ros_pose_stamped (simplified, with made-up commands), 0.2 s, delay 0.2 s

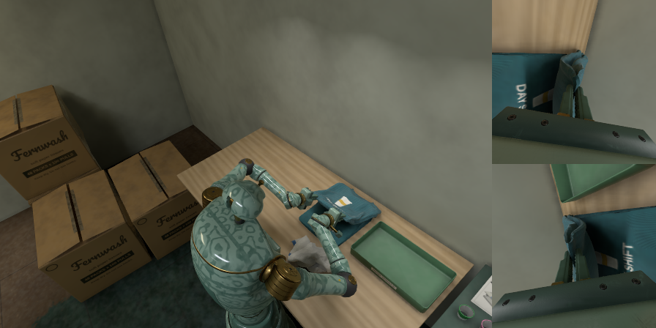R 582 -63 151, 84 1 -54, -54 0 -84, 7. L 575 122 150, 84 1 -54, 54 0 84, 6. Base. Camera -204 -649 1428, 34 66 -67, 81 -57 -14
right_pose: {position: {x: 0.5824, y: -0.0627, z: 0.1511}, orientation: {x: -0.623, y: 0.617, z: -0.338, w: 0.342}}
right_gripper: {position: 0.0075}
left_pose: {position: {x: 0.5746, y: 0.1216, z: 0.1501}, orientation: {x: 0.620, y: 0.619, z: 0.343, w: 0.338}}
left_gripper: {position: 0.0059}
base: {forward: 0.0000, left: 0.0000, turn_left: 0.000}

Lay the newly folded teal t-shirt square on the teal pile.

right_pose: {position: {x: 0.5514, y: -0.0639, z: 0.1271}, orientation: {x: -0.630, y: 0.627, z: -0.322, w: 0.325}}
right_gripper: {position: 0.0048}
left_pose: {position: {x: 0.5435, y: 0.1202, z: 0.1265}, orientation: {x: 0.629, y: 0.628, z: 0.327, w: 0.321}}
left_gripper: {position: 0.0036}
base: {forward: 0.0000, left: 0.0001, turn_left: 0.000}
